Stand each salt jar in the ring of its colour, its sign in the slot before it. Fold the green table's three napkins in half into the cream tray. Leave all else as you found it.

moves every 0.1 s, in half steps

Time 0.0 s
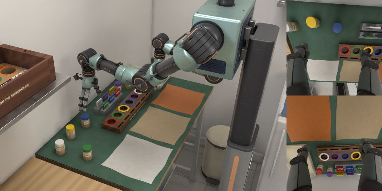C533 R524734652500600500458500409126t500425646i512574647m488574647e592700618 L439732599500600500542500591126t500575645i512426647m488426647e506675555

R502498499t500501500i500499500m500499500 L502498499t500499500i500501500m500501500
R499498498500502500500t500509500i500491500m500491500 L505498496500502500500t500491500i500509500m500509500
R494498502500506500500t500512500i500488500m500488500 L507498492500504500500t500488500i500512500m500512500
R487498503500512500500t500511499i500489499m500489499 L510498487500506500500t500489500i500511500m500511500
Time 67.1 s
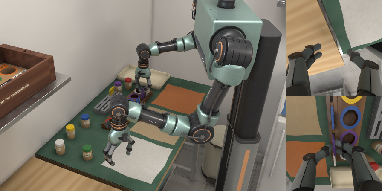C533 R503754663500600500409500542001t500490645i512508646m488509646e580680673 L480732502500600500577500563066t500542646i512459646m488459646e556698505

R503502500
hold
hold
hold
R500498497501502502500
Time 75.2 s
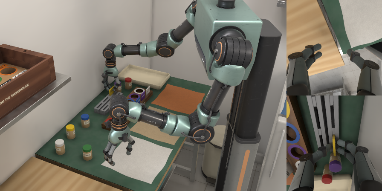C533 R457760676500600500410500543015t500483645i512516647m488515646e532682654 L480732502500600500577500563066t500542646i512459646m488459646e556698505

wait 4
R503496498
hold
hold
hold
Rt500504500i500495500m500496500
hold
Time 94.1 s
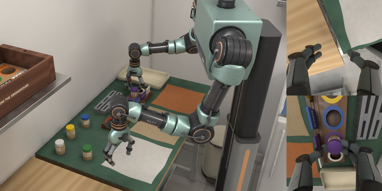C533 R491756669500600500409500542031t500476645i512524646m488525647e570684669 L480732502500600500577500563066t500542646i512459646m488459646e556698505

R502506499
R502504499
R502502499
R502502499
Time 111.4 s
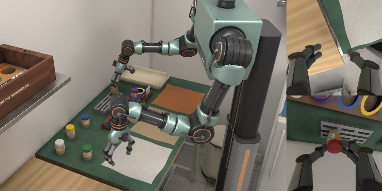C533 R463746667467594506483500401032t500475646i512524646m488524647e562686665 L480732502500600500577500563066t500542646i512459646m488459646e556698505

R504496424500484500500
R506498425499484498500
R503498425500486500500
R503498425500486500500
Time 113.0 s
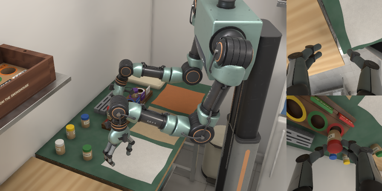C533 R463749608468594495515500401032t500475646i512524646m488524647e561699614 L480733502500600500577500563066t500542646i512459646m488459646e556698505

R503520488
R502514499
R501506502
R503504500
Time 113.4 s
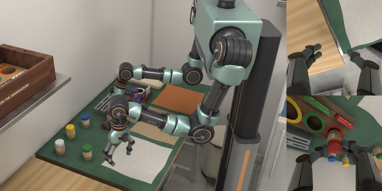C533 R463752607468594495515500401032t500475646i512524646m488524647e562699613 L480732502500600500577500563066t500542646i512459646m488459646e556698505

hold
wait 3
R501498502
hold
R500498503
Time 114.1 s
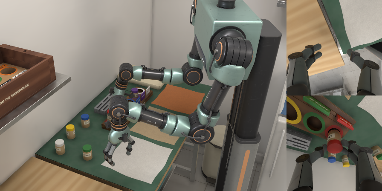C533 R463752607468594495515500401032t500475646i512524646m488524647e562699613 L480733502500600500577500563066t500542646i512459646m488459646e556698505

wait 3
R503498500
hold
R506500501
R504502499m500485495
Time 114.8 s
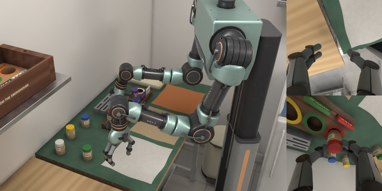C533 R463753608468594495515500401032t500475646i512524646m488524647e562699613 L480733502500600500577500563066t500542646i512459646m488459646e556698505

R503502500
R500502500
R501502502
R503502500
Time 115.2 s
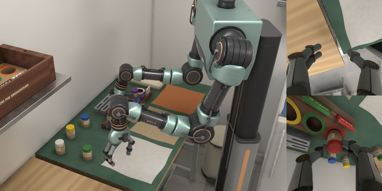C533 R463754608467594495515500401032t500475646i512524646m488524647e562699613 L480733502500600500577500563066t500542646i512459646m488459646e556698505

R503504500
R503506500
R503508500
R503508500
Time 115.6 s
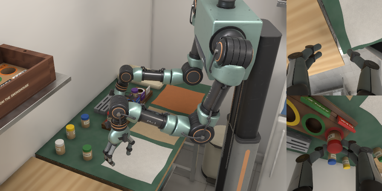C533 R463756608468594495515500401032t500475646i512524646m488524647e562699614 L480733502500600500577500563066t500542646i512459646m488459646e556698505

R502508499
R502508499
R503508500
R503504500
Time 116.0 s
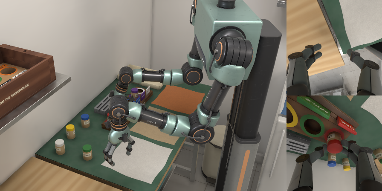C533 R463758608468594495515500401032t500475646i512524646m488524647e562699614 L480733502500600500577500563066t500542646i512459646m488459646e556698505

R503502500
R502502499
R503504500
R503498500
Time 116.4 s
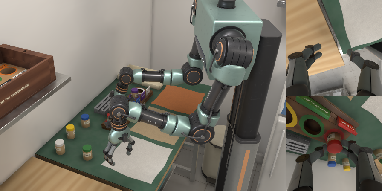C533 R463758607467594495515500401032t500475646i512524646m488524647e562699614 L480732502500600500577500563066t500542646i512459646m488459646e556698505

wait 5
Rt500512496i500491498m500490497
Rt500504499i500497499m500497499
Rt500499500i500501500m500501500
Rt500498500i500502500m500502500
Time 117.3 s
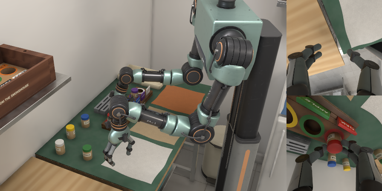C533 R463758607468594495515500401035t500473646i512526646m488525647e562699614 L480733502500600500577500563066t500542646i512459646m488459646e556698505

Rt500497500i500503500m500503500
Rt500496500i500504500m500505500
Ri500504500
Ri500502500m500502500
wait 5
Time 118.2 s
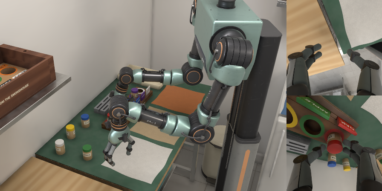C533 R463758608468594495515500401044t500469646i512530646m488530647e562699614 L480733502500600500577500563066t500542646i512459646m488459646e556698505

R501492502
R501486502
R502476499
R502472499
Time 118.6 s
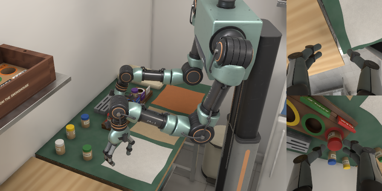C533 R463755607468594495515500401044t500469646i512530646m488530647e562699614 L480733502500600500577500563066t500542646i512459646m488459646e556698505

R503468500
R503470500
R502474499
R502482499
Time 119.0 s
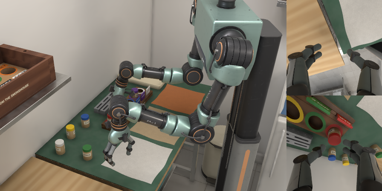C533 R463750608468594495515500401044t500469646i512530646m488530647e562699613 L480733502500600500577500563066t500542646i512459646m488459646e556698505

hold
hold
R503496500
R505486504
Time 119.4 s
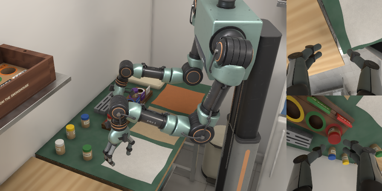C533 R463749607468594495515500401044t500469646i512530646m488530647e562699613 L480733502500600500577500563066t500542646i512459646m488459646e556698505

R509472506
R514454509
R519442511
R517448509
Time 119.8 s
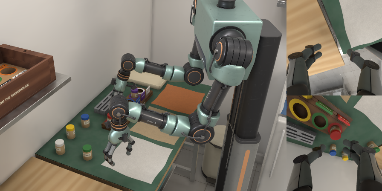C533 R466739609467594495515500401044t500469646i512530646m488530647e563699614 L480732502500600500577500563066t500542646i512459646m488459646e556698505

R513462507
R508482504
hold
hold
hold
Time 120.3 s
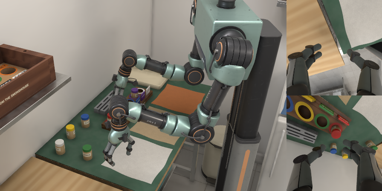C533 R467736610468594495515500401044t500469646i512530646m488530647e563699614 L480733502500600500577500563066t500542646i512459646m488459646e556698505

B500500497
B500499490
B501498478
B501497466
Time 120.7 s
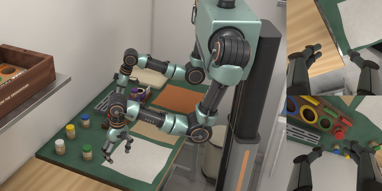C533 R468736613467594496512500401044t500469646i512530646m488530647e565699615 L478733505500600500579500561066t500542646i512459646m488459646e555698506

B502496455
B502494445
B502493437
B501493428
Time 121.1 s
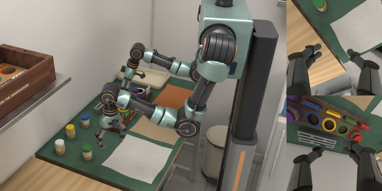C533 R476736633467594501497500400044t500469646i512530646m488530647e572699621 L470733524500600500587500549066t500542646i512459646m488459646e546698514

B502493422
B502492420
B502492418
B502492419
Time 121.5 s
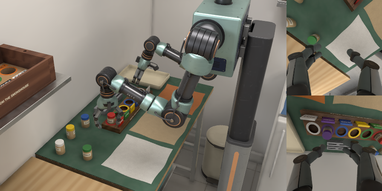C533 R498736664468594509472500404044t500469646i512530646m488530647e585699626 L464733560500600500597500525066t500542646i512459646m488459646e536698529

B502492419
B502492422
B502493426
B502494434
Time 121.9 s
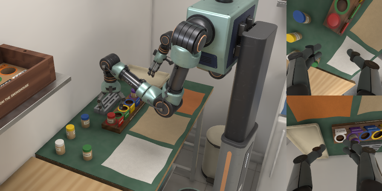C533 R521736685471594516451500413044t500469646i512530646m488530647e599699629 L466732591500600500600500503066t500542646i512459646m488459646e529698545

B501495444
B501496452
B501497463
B501497475
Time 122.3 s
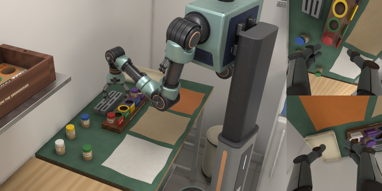C533 R537736694473594519441500420044t500469646i512530646m488530647e608699629 L470732608500600500600500490066t500542646i512459646m488459646e526698556

B501498487
hold
hold
hold
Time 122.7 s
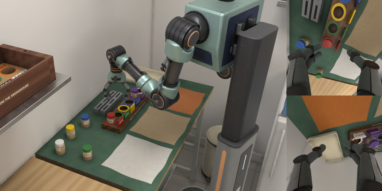C533 R539736695474594520439500420044t500469646i512530646m488530647e609699629 L471733610500600500599500489066t500542646i512459646m488459646e526698558

hold
hold
hold
L497500490500502500500
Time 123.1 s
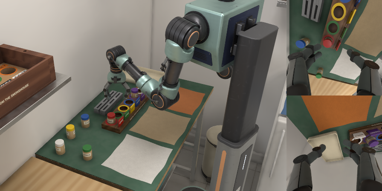C533 R539736695474594520439500420044t500469646i512530646m488530647e609699629 L471732610500600500599500489066t500542646i512459646m488459646e526698558

L490502477t500495499i500504500m500504500
L484504459500506500500t500497499i500503500m500503500
L479508446500508500500t500494499i500505500m500505500
L470510432500510500500t500500501i500501500m500501500
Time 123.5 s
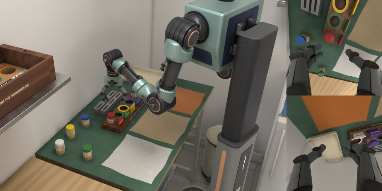C533 R539736695474594520439500420044t500469646i512530646m488530647e609699629 L466734601500600500599500485058t500538645i512463647m488463647e522698550

L466510423500510500500t500501500
L464510420500510500500i500499500m500499500
L464512420500510500500
L465512421500512500500
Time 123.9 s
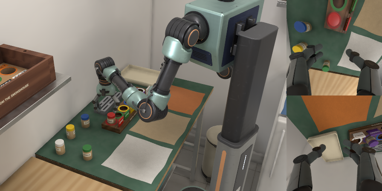C533 R538736695474594520439500420044t500469646i512530646m488530647e609699629 L458737585500600500597500477060t500539645i512462646m488462646e512695530

L466512420500512500500
L465514421500510500500
L465516421500510500500
L466520423500512500500
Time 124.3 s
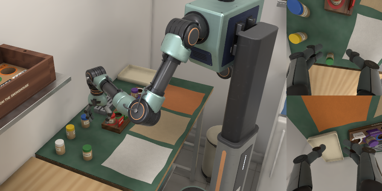C533 R538736695474594520439500420044t500469646i512530646m488530647e609699629 L451740569500600500595500470060t500539645i512462646m488462646e504686512

L466524423500512500500
L467528424500512500500
L471530429501510502500
L474530437501510502500
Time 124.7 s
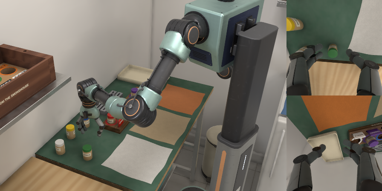C533 R538736695474594520439500420044t500469646i512530646m488530647e609699629 L444746554500600500593500462060t500539645i512462646m488462646e499676499

L477528444500508500500
L484522459500506500500
L489514473498504501500
L496506485
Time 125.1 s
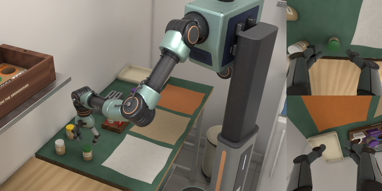C533 R538736695474594520439500420044t500469646i512530646m488530647e609699629 L440751547500600500591500458060t500539645i512462646m488462646e498673496

hold
hold
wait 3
L504498502
hold
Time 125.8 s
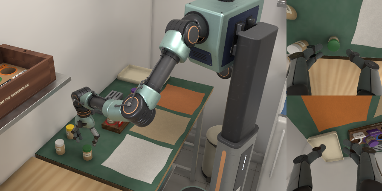C533 R538736695474594520439500420044t500469646i512530646m488530647e609699629 L440751547500600500591500458060t500539645i512462646m488462646e498673496

hold
hold
L503502500
L503508500
L503518500
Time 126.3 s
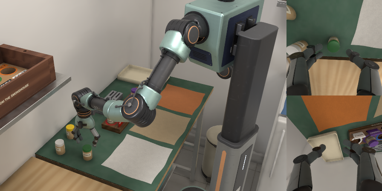C533 R538736695474594520439500420044t500469646i512530646m488530647e609699629 L440752547500600500591500458060t500539645i512462646m488462646e499674497

L501524502
L501528502
L503528500501502502500
L504522499
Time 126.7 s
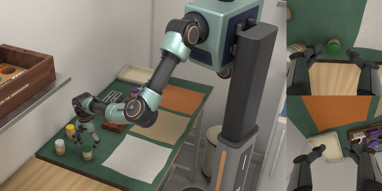C533 R538736695474594520439500420044t500469646i512530646m488530647e609699629 L440759547500600500591500458060t500539645i512462646m488462646e500678500

L504514499
hold
L503500500
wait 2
Lt500496500i500504500m500504500
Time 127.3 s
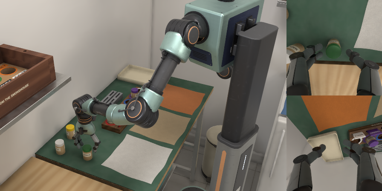C533 R538736695474594520439500420044t500469646i512530646m488530647e609699629 L440760547500600500591500457060t500539645i512462646m488462646e501679501

Lt500495500i500505500m500505500
Lt500495500i500505500m500505500
Lt500495500i500505500m500505500
Lt500495500i500505500m500505500
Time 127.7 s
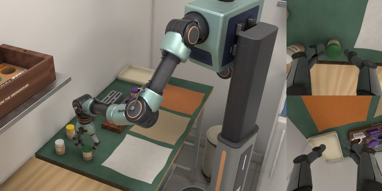C533 R538736695474594520439500420044t500469646i512530646m488530647e609699629 L440760547500600500591500457048t500533645i512468647m488468647e501679501

Lt500495500i500505500m500505500
Lt500495500i500505500m500505500
Lt500495500i500505500m500505500
Lt500495500i500505500m500505500
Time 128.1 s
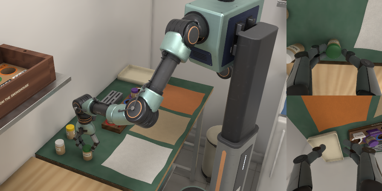C533 R538736695474594520439500420044t500469646i512530646m488530647e609699629 L440760547500600500591500457036t500527645i512474647m488474647e501679501

Lt500496500i500505500m500505500
Lt500500501i500501500m500501500
Lt500494499i500504499m500505499
Lt500487496i500508497m500509497
Lt500483494i500512496m500513496
hold
Lt500484494i500513496m500514496
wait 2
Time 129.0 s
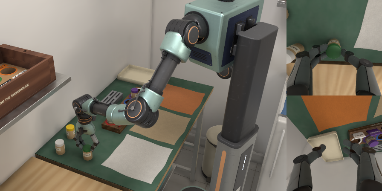C533 R538736695474594520439500420044t500469646i512530646m488530647e609699629 L440760547500600500591500457032t500524645i512476646m488475646e501679501

L503488500
L501478502
L504464505
L507456510
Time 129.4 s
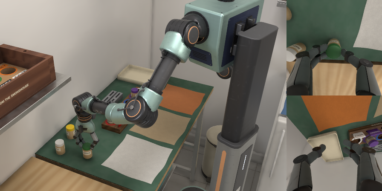C533 R538736695474594520439500420044t500469646i512530646m488530647e609699629 L440757547500600500591500458032t500524645i512476646m488475646e500677499

L512450526
L517450545
L523456560
L526460571
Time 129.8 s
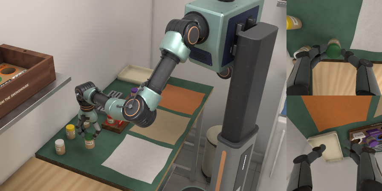C533 R538736695474594520439500420044t500469646i512530646m488530647e609699629 L442748554500600500591501457032t500524645i512476646m488475646e499677500

L528466569
L528466569
L529466571
L528468572
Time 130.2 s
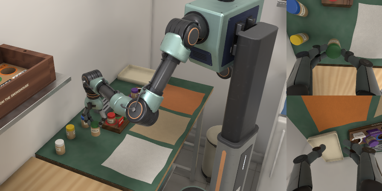C533 R538736695474594520439500420044t500469646i512530646m488530647e609699629 L448742568500600500591500458032t500524645i512476646m488475646e502685511

L529472574
L530476575
L533482576
L533484576499498498500
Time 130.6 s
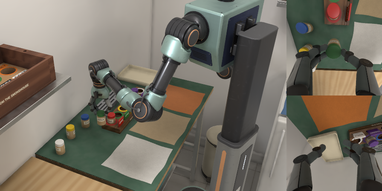C533 R538736695474594520439500420044t500469646i512530646m488530647e609699629 L454737585500600500591500458032t500524645i512476646m488475646e508693527

L533488576
L532492574500500500500
L533496576
L532496574
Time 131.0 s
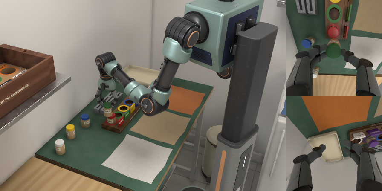C533 R538736695474594520439500420044t500469646i512530646m488530647e609699629 L461735600500600500591500458032t500524645i512476646m488475646e515697546

L533498573
L533498573
L533500576
L528506569
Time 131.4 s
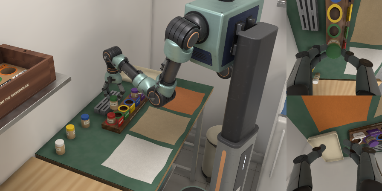C533 R539736695474594520439500420044t500469646i512530646m488530647e609699629 L467735616500600500591500458032t500524645i512476646m488475647e523696563

L521530547
L513554523
L505560504
L500550497
